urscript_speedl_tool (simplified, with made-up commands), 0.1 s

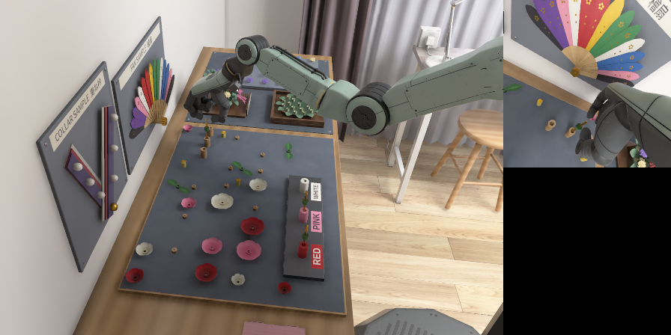R -102 712 1089, 0 100 0, -95 0 32, 12, tips 22 34 129, 23 78 130, 8 52 89, -13 48 80. Base. Camera 809, 2 63 78, 100 -4 0

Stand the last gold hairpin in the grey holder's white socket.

speedl(in_tool([0.004, 0.001, 0.100, 0.00, 0.00, 0.00]), a=5)
rq_move(229)
set_thumb([0.000, 0.000, 0.000])
set_index([0.000, 0.000, 0.000])
set_middle([0.000, 0.000, 0.000])
set_ring([0.000, 0.000, 0.000])
set_base([0.000, 0.000, 0.00])
